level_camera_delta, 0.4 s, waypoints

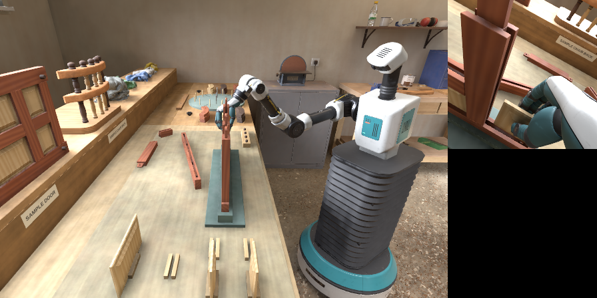R 11 419 1057, 1 96 -27, -100 -1 -7, 10, tips 15 33 125, 20 59 125, 4 58 125, -12 57 121, -28 54 109. Base. Camera 598, 0 44 90, 100 -1 0

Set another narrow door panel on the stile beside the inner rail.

R500507491500500500490t497522492i501488496m500492496r500499499l500500500 B500500500
